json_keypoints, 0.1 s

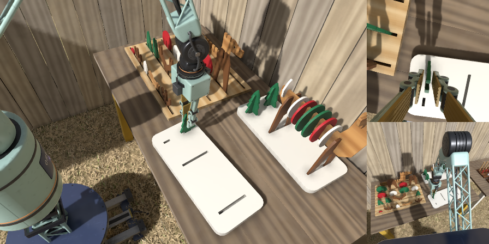R 675 -109 95, 0 0 -100, 10 -100 0, 22. Base. Camera 336 -698 875, 31 57 -76, 89 -46 1
{"arm": {"points": [675.6, -109.8, 215.3, 673.3, -88.3, 95.4, 677.5, -130.4, 95.2]}, "base": [0.0, 0.0, 0.000]}

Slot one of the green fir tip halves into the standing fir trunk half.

{"arm": {"points": [675.9, -109.9, 246.3, 673.3, -88.3, 126.4, 677.5, -130.4, 126.2]}}
